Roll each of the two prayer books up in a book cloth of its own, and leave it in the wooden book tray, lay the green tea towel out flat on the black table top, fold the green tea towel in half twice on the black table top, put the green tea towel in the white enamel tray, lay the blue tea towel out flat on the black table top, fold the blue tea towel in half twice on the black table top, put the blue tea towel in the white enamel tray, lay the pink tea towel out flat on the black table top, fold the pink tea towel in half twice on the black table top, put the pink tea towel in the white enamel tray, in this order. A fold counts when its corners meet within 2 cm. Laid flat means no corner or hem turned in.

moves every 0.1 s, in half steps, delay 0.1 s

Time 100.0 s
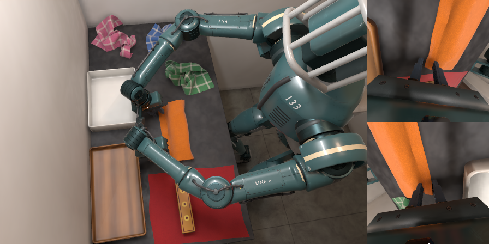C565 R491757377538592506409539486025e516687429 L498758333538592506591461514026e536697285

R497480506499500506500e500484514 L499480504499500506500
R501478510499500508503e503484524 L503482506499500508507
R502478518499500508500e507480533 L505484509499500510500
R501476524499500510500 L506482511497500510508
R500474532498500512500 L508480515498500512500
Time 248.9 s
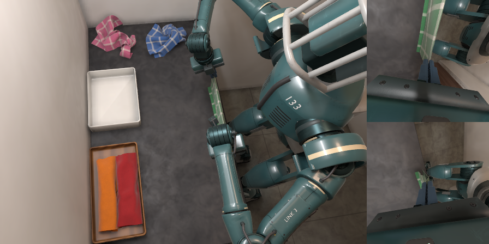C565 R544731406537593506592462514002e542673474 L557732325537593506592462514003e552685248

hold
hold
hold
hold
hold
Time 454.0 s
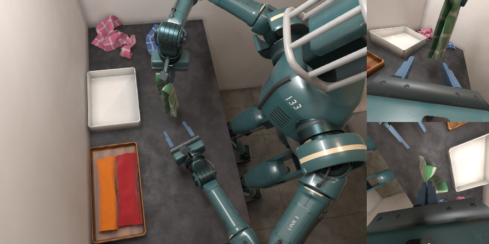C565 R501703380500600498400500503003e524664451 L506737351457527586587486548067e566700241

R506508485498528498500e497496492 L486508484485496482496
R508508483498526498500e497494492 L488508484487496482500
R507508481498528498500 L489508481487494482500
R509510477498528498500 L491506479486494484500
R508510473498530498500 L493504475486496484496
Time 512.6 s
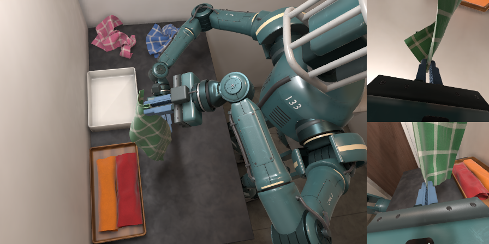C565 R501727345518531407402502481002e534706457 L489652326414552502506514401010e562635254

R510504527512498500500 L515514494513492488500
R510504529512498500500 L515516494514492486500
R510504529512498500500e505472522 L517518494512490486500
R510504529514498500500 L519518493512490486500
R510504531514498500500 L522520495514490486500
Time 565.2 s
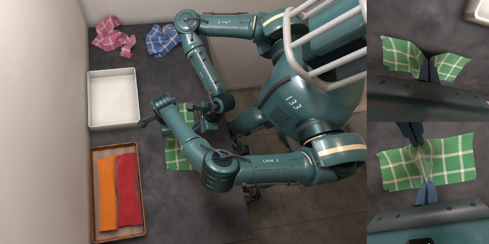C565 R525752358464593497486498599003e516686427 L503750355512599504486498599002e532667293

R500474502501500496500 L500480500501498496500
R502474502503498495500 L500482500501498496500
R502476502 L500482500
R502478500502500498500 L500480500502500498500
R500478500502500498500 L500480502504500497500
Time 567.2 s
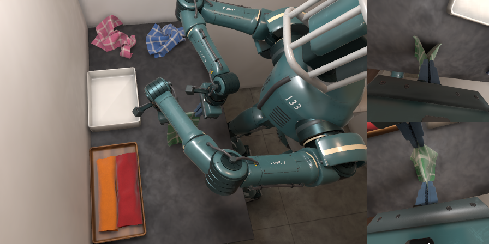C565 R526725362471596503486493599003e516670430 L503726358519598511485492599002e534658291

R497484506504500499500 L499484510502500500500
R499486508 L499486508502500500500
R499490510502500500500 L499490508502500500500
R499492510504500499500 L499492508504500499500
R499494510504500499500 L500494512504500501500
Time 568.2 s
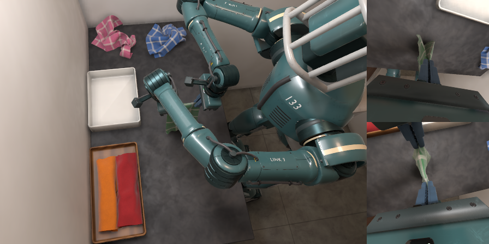C565 R525720370471595510485485598003e517667435 L503722366519597517485486598002e533658295

R497498535508500499500 L497496535506500503500
R495498539508500501500 L495498539508500501500
R496496541508500501500e513488533 L496498541508500501500
R496496541508500501500e515478532 L496498541508500501500
R496498541508502501500e517470532 L496498541508500501500
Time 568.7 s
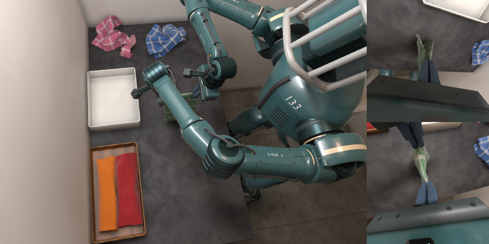C565 R524720381471594517486478597003e520664443 L501721378518595524485478596002e533660301

R494498541508502501500e517478534 L494498541508500501500
R494498541508500501500e517490534 L494498543508500503500
R496498541508500501500 L494498541508500503500
R496498541508500501500 L495498539506500501500
R495498539508500501500 L495498539506500501500
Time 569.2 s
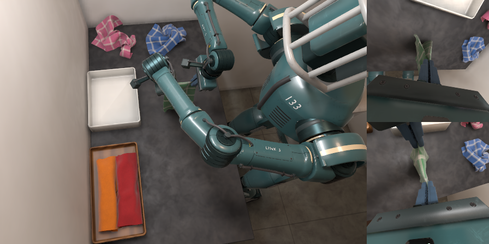C565 R522719392470593523486472595003e525661452 L500720388516594530486472595002e532662309

R495498535506500501500 L497500535506500501500
R494498531506500501500 L496500531506500501500
R496498529506500499500 L496498529506500501500
R497500525504500499500 L495498525
R499500520504500501500 L499500520504500499500
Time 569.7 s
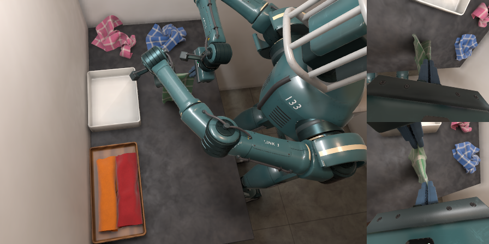C565 R521719401470591528486467593003e529662459 L498720397516592535486467593002e533665316

R498500514 L498500514
L499500508
R500500502
hold
hold
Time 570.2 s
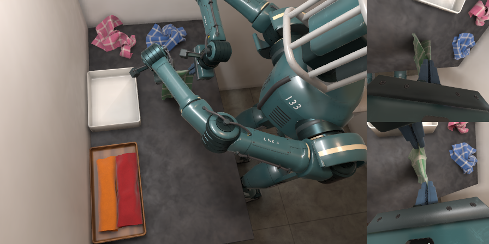C565 R521719402469591529486466593003e530662460 L498720399516592536486466593002e533665318

hold
hold
hold
hold
hold
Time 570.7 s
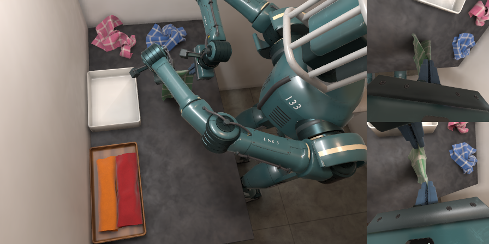C565 R521719402469591529486466593003e530662460 L498720399516592536486466593002e533665318

hold
hold
hold
hold
hold
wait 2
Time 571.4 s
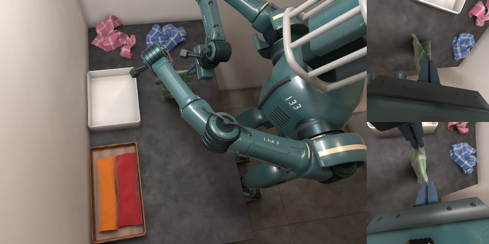C565 R521719402469591529486466593003e530662460 L498720399516592536486466593002e533665318

hold
R500504500 L499504496
R500508498500500498500 L499510494
R499512496 L499514494
R501516494 L501516494
R501516492 L501514492
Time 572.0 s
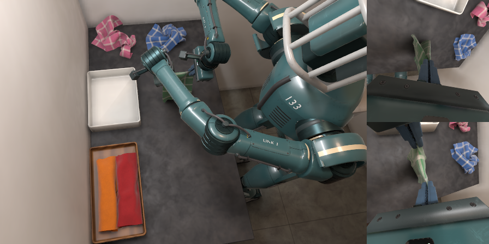C565 R521722401470591529486466593003e529664459 L498723397516592536486466593002e533666316

R501512490 L501512492
R502510488 L503510490
R502508486 L502510486
R502506484 L502508482
R503506479 L503506479
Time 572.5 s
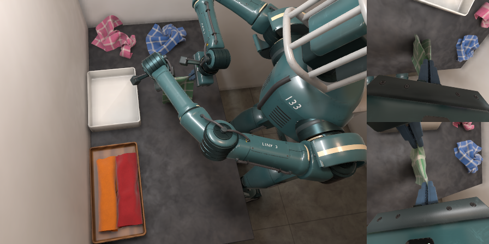C565 R521724397470591529486466593003e526665455 L499726393516592536486466593002e532667312

R505504477e484490472 L503504477
R505504475e485480466 L503504475
R502504473e487476461 L504504471
R504504471e485486464 L504504471
R504504471e485494464 L504502471
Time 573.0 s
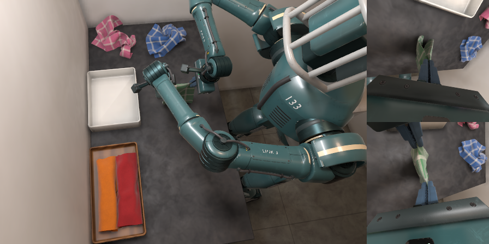C565 R522725390470591529486466593003e522661446 L500727387516592536486466593002e531667304

R504504471 L504504471
R504504471 L504504469
R504504469 L504504469
R504506471 L504506473
R504508473 L505506475
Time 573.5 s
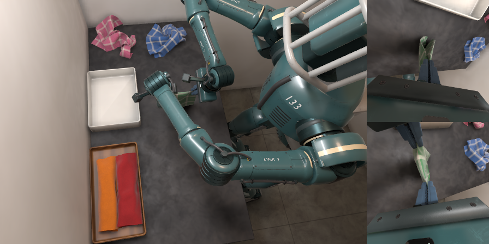C565 R524727382470591529486466593003e518661437 L501728378516592536486466593002e532666296

R503508475 L505508475
R503506477 L503508475
R503508477 L503508475
R503510477 L503510477498500500500
R503510477 L503510477e504492483
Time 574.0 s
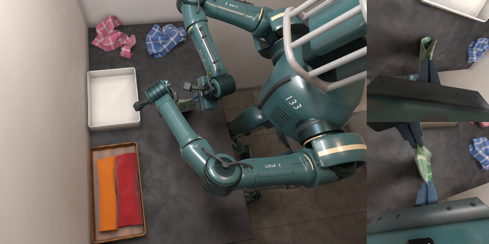C565 R524729376470591529486466593003e516663429 L502730372516592536486466593002e532666289

R505510477498500500500 L503510479
R503512479 L503510477498500500500
R503512479498498500500 L503514477
R503516477 L503516477
R503518477498500500500 L503516477
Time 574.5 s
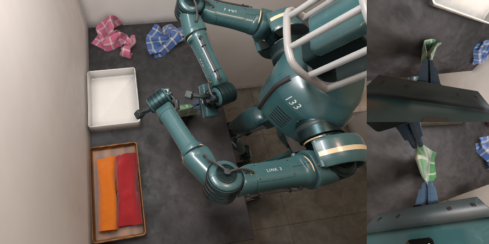C565 R525733369470591527486468594003e515666423 L503734366516593535486467593002e533666285

R503520479 L503520479
R503520479 L501522480498500500500
R503524479 L503524479
R503524479498500500500 L503524479
R503524479e499508476 L503526479498500500500
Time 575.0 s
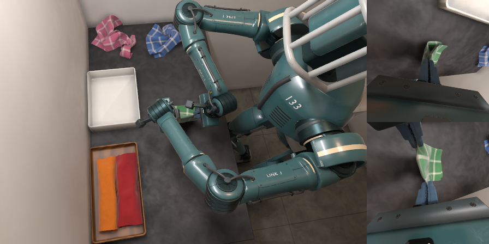C565 R526738364470592526486469594003e514670416 L504740361516593534486468594002e534669280

R503526479 L501526480
R503526479498500500500 L504528481
R503528481 L503528481498500498500
R504530481498500498500 L502528482
R502530484 L502530482498500500500
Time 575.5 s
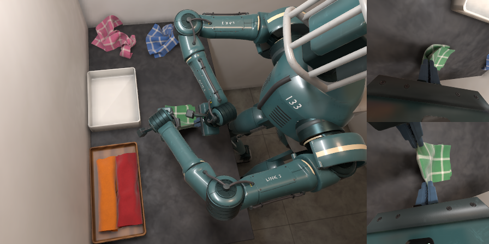C565 R527747358471592525486470594003e514674410 L505748355516593532486470594002e535672278

R502530484498498500500 L502530482498500500500
R502528484496498501500 L502528484498500500500
R504524483 L502526484496500501500
R504522485498500500500 L504524485
R502520488498500500500 L502520486498500498500
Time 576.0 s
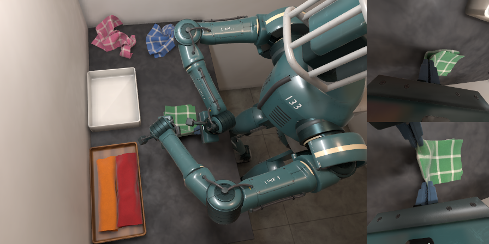C565 R528754354470593523485472595003e514679406 L506755350516594530486472595002e535675276

R500518488496500499500 L500516486
R502514486 L500514488498500500500
R502514488498500500500 L502514488
R502514488498500500500 L502514488498500500500
R501512490 L503514490
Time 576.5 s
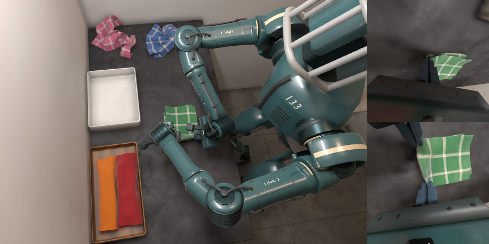C565 R528758351471593521485474596003e515682404 L506759347516594528486474595002e536677274

R501510490498500500500 L501512492498500498500
R503508492 L501508492
R501508494498500500500 L501506492498500500500
R501506494 L501506494
hold
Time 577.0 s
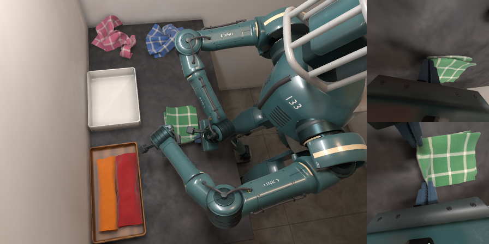C565 R529760349471594519485476596003e515684402 L506761345517595527486475596002e536677274

R500502500
hold
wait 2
R500500500500500500510
R500500500500500500504
R500500498500500500508
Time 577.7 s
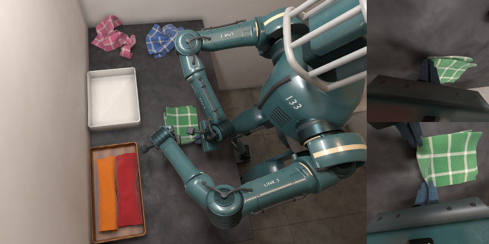C565 R529760349471594519485476596006e515684402 L506761345517595527486475596002e536678274

hold
R500498498500500500509
hold
R500496498
R502494498
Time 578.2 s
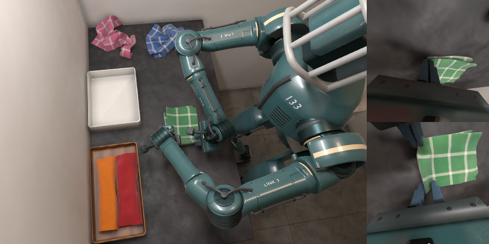C565 R529759348471594519485476596019e515684402 L506761345517595527486475596002e536678274

R504490499498500498503
R506484499496500499500
R506478499496500499500e497480506
R506476499496500499500e497478506
R506476499496500499500e497488510
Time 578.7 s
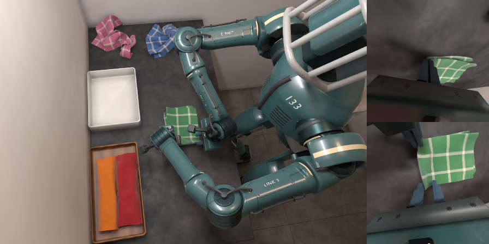C565 R530754348472595516485479597022e515681403 L506761345517595527486475596002e536678274

R504480499496500499500e498492512
R502482502494498499500
R501486506494498499500
R497490510494500499500
R495490521492500497500
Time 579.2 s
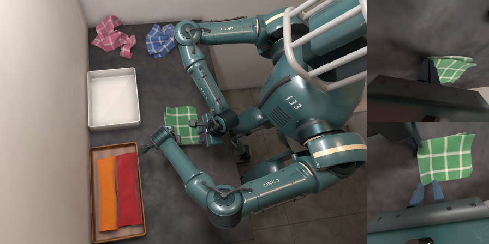C565 R530750349473596511484484597022e514679408 L506761345517595527486475596002e536678274

R492490529489500495500
R489492538489500495500
R488492544489500495500
R485492551489500495500
R483492553487500496497
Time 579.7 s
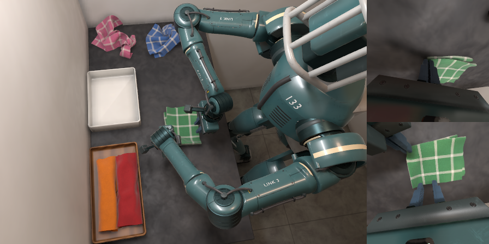C565 R527747361477597500483496599022e515677428 L506761345517595527486475596002e536678274

R483492553487500496500
R483494553489502493500
R483494551491502493500e531490581
R482496547491500495497e534490572
R483496541491500495500
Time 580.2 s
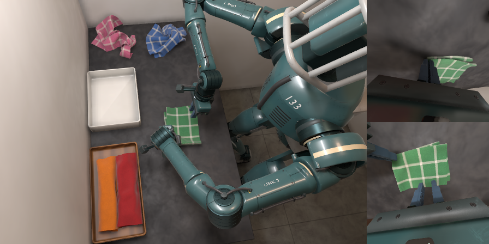C565 R522746374481598491484506598016e523676451 L506761345517595527486475596002e536678274

R483496535493500495500
R483498525495500497500
R484500514497500496497
R483502506
R480504501502500498500
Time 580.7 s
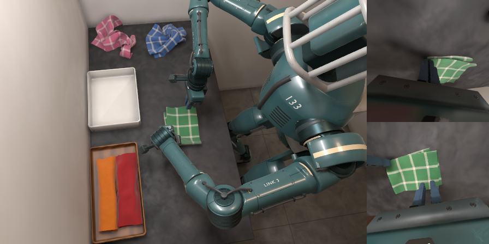C565 R518746380485598486484511598013e529675460 L506761345517595527486475596002e536678274

R478508499501500496500
R475512497501500496496
R471516496502500498500
R467518496502500498500
R465518497501500496500
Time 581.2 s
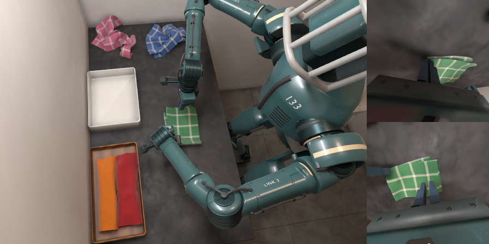C565 R510749379488599488484510598009e527677457 L506761345517595527486475596002e536678274

R465520497
R465522495502500498500
R465522495502500498497
R467520496502500498500e490502483
R469518498502500498493
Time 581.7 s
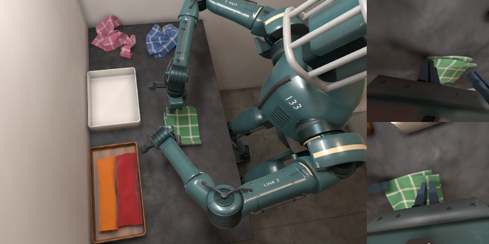C565 R500755378492599490485509598000e524679453 L506761345517595527486475596002e536678274

R471516496
R475516495500500498500
R480512499
R486508498
hold
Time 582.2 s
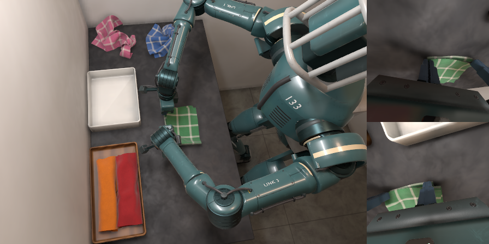C565 R495758377493599490485509598000e522681450 L506761345517595527486475596002e536678274

hold
hold
R500504502502500500500
R500508502504500499500
R500510500504500501500
R500510500504500501500
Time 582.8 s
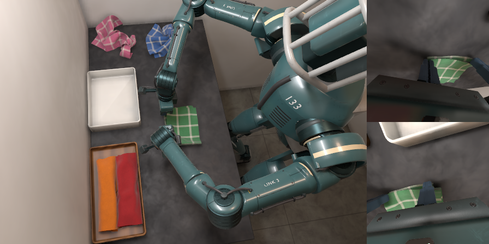C565 R495760377493599492485507599000e522682448 L506761345517595527486475596002e536678274

R500512500504500501500
R500512500504500501500
R500510500504500499500
R500508502
R500506500502500500500
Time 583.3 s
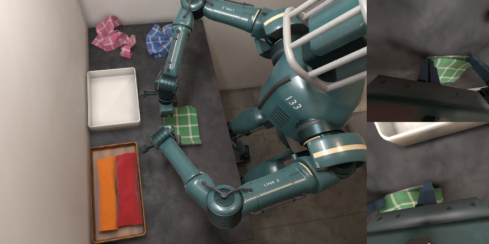C565 R495762377492600495485504599000e521683446 L506761345517595527486475596002e536678274

R500502500
hold
hold
hold
R500502500
R500504500
